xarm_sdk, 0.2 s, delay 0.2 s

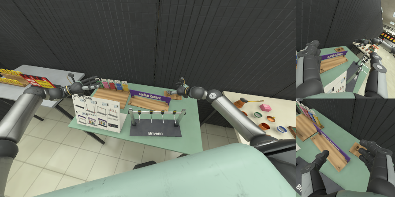R 626 -338 302, 79 22 -58, 33 -94 10, 79, tips 0 -54 145, 23 44 147, 0 42 147, -23 45 147. L 673 204 428, 29 -96 -7, -88 -29 38, 126, tips 0 76 145, 23 -74 147, 0 -74 147, -23 -74 147. Base. Head -12 51. Camera 129 -17 875, 61 -13 -78, -22 -98 0
right.set_servo_cartesian([625.8, -337.7, 302.4, 169.9, -54.0, 27.9])
right.set_gripper_position(529)
right.move_thumb(0.0, -54.1, 145.0)
right.move_index(23.0, 43.7, 146.8)
right.move_middle(0.0, 42.1, 146.8)
right.move_ring(-23.0, 44.9, 146.9)
left.set_servo_cartesian([673.4, 204.5, 428.2, 99.8, -67.2, 7.7])
left.set_gripper_position(850)
left.move_thumb(0.0, 75.7, 144.9)
left.move_index(23.0, -74.1, 146.5)
left.move_middle(0.0, -74.1, 146.5)
left.move_ring(-23.0, -74.1, 146.5)
base.move(0.0, 0.0, 0.0)
head.move(-12.5, 51.5)

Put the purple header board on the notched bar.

right.set_servo_cartesian([677.0, -294.6, 245.3, 170.1, -49.4, 45.0])
right.set_gripper_position(318)
right.move_thumb(0.0, -39.1, 145.2)
right.move_index(23.0, 24.7, 146.8)
right.move_middle(0.0, 23.3, 146.8)
right.move_ring(-23.0, 26.2, 146.9)
left.set_servo_cartesian([673.2, 204.7, 428.1, 99.7, -67.2, 7.7])
